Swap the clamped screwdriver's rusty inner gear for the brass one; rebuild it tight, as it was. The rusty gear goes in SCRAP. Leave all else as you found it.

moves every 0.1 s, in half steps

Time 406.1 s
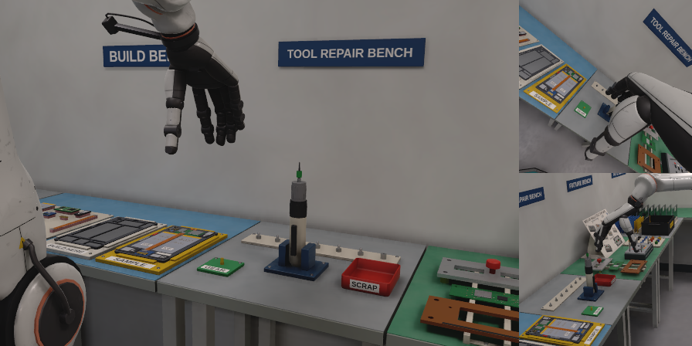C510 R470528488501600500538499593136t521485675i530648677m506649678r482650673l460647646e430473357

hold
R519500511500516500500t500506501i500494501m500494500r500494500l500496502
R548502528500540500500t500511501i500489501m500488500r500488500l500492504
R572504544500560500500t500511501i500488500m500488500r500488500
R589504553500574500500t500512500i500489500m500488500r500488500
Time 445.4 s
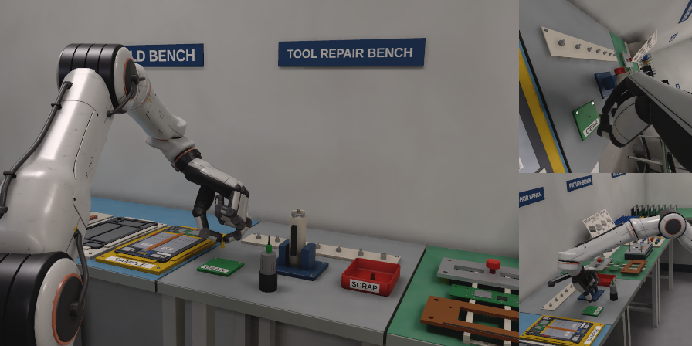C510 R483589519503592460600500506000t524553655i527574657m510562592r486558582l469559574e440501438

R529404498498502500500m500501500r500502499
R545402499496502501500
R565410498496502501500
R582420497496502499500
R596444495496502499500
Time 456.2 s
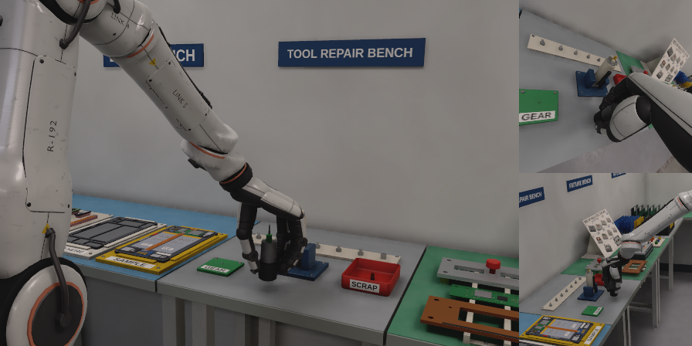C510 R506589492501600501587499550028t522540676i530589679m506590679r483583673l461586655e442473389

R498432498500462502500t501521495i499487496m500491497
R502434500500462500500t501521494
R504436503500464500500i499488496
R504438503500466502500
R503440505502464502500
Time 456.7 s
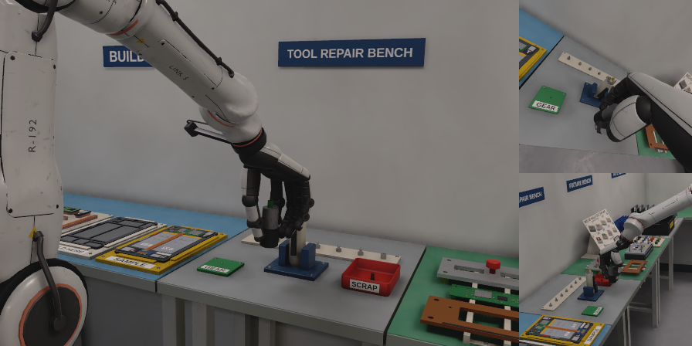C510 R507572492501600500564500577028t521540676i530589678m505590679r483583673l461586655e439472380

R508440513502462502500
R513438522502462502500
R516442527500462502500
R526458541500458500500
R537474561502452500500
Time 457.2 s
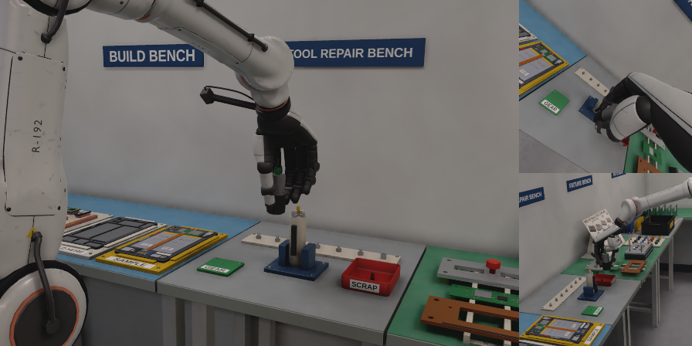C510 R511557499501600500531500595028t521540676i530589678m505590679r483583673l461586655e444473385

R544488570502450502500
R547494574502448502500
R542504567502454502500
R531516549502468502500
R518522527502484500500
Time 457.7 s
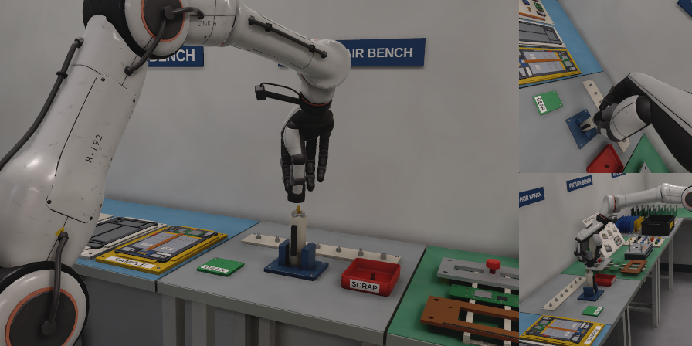C510 R522557517500600500488500599028t521540676i530589678m505590679r483583673l461586655e463483406

R507512509502494500500
hold
hold
hold
hold
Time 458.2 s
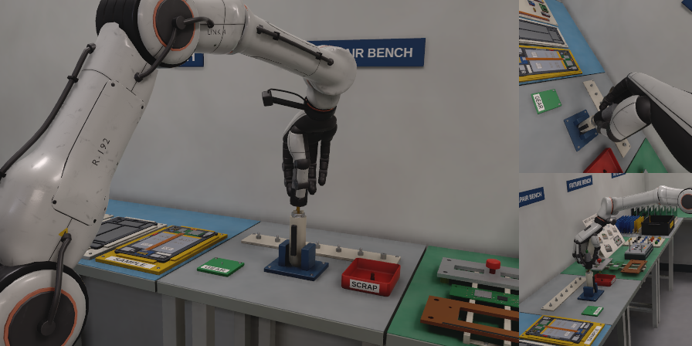C510 R523559518500600500486500599028t521540676i530589678m505590679r483583673l461586655e465484408

R498500500m501491496
R498504500
R498506500
R498508500
R498508498
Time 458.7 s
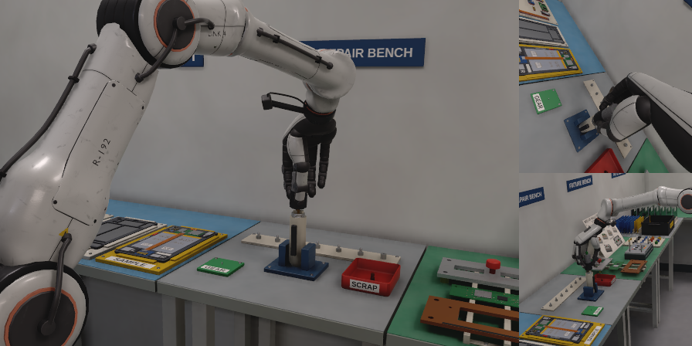C510 R523561518500600500486500599028t521540676i530589678m505590678r483583673l461586655e465485408

R498510498
R500508498
R500508498
R498508498
R498508498
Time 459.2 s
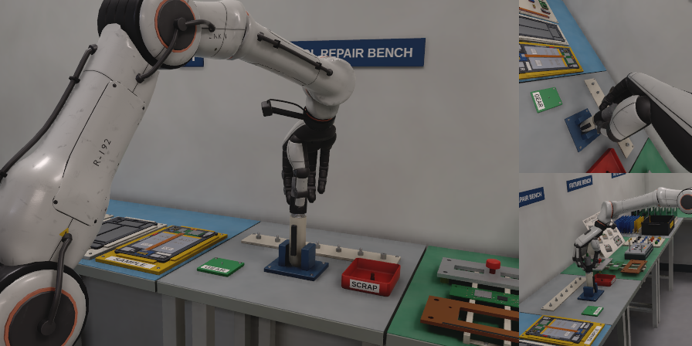C510 R523564518500600500486500599028t521540676i530589678m505590678r483583673l461586655e466485408

R498506498
R500506498
R500504500
hold
hold
R500502500500524500500
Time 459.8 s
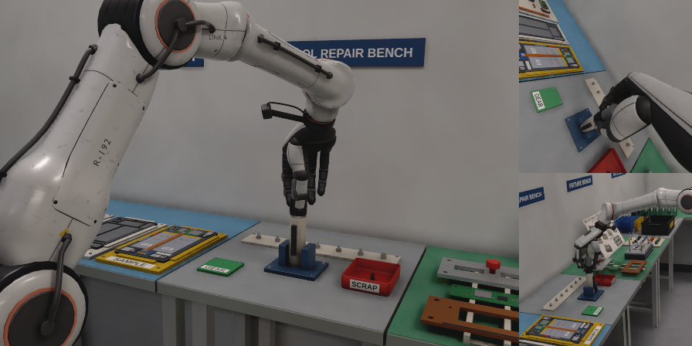C510 R523565518500600501486499599028t521540676i530588678m505589678r483583673l461586655e466485409

R500502500500550500500
R500502500500558498500
R500502500500556498500
R500502500500550498500
R500502500500548500500
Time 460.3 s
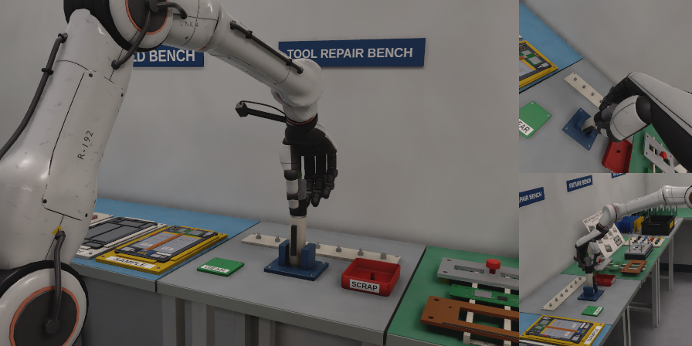C510 R523565519500600501534499594028t521540676i530588678m505589678r483583673l461586655e457480403

R500502500500548500500
R500498500498548498500
R500494500498544498500
R502492500500536498500
R502490500500524498500
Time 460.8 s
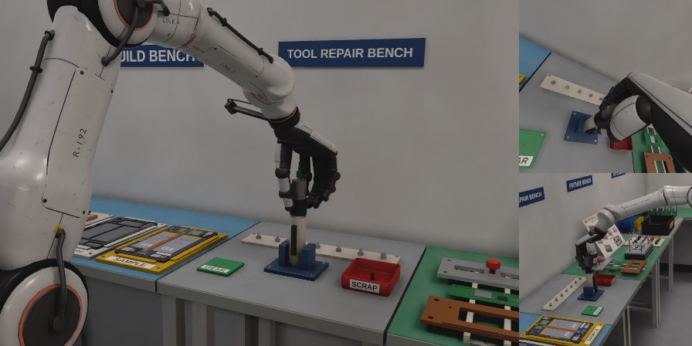C510 R523565519500600501569499572028t521540676i530588678m505589678r483583673l461586655e453479403

R500490498500512498500
hold
hold
R500498498
hold
hold
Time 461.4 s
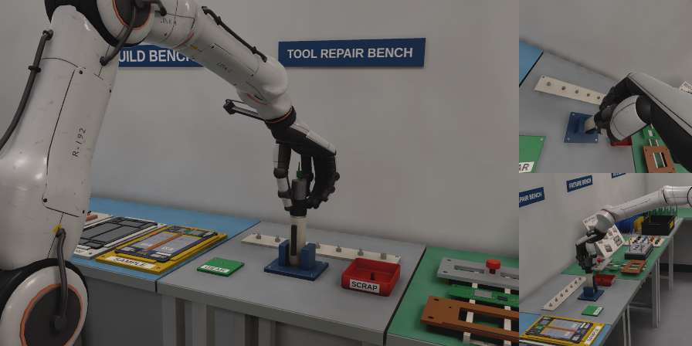C510 R523565519500600501573499569028t521540676i530588678m505590678r483583673l461586655e452479404

R500496498
R500498498
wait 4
R500494498t501511497i499494498m501495498
R501492496500502500500t499500500i500499500m500499500
R499500480t500499500i500501500m500501500r500501500l500501500
R498506463500498500500t500499500i500502500m500502500r500502500l500502500
R508508453
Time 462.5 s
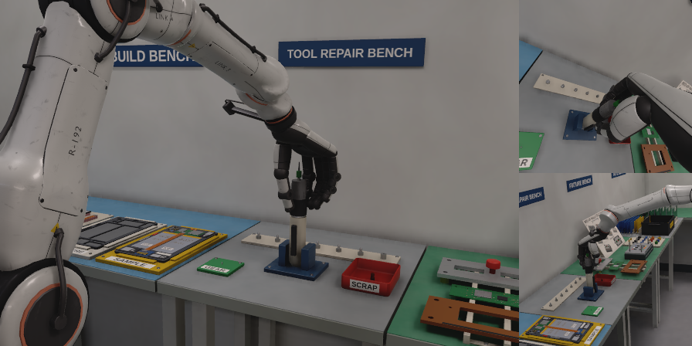C510 R524565515501600502572498569037t521538676i531601680m505592679r483585673l461587655e451478401

R519508458t500501500i499492498
R534508489t500501500i499486498
R538506526i499486497
R507502548i500495499m500501500r500501500l500502500
R465498553i500503500r500507500l500507500
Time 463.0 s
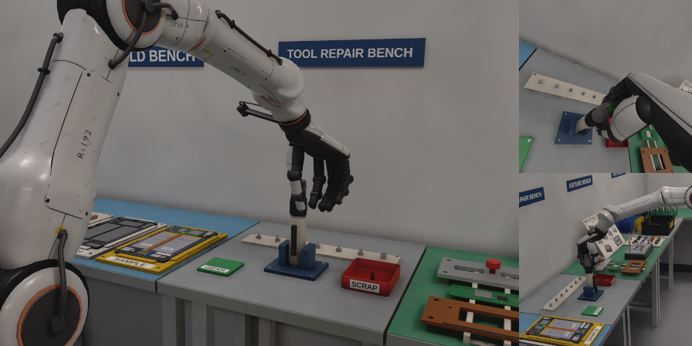C510 R529566518500600500572500569034t513535676i530588677m506593678r483586673l461589655e455480405

R436496559t504502500r500508500l500508500
R424498559t514509500
R431500529t513516499
R443502487t503505500i500501501
R493496452t499500500
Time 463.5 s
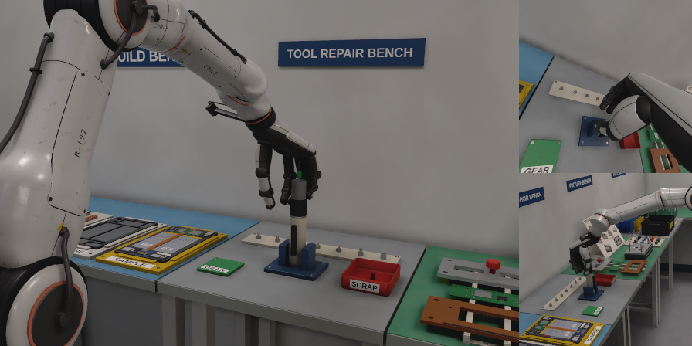C510 R513566526501600501572498569030t524542677i530592678m506593678r483600674l460598655e450480407

R543496436t497498500r500497499
R565500421t498499500r499489497
R565502423m499493498r500489497
R558504467i499494498m500489496r500498500
R548504514i498487497m500497499r500501501
